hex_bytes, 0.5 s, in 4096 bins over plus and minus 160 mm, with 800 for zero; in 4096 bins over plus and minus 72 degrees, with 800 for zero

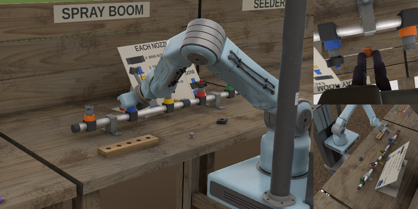R -102 444 1583, -62 55 55, -66 1 -75, 12. Base. Camera 1375, 0 27 96, 100 -1 0

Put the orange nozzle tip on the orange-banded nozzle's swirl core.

524C4B89F7177FF75BF81800800800
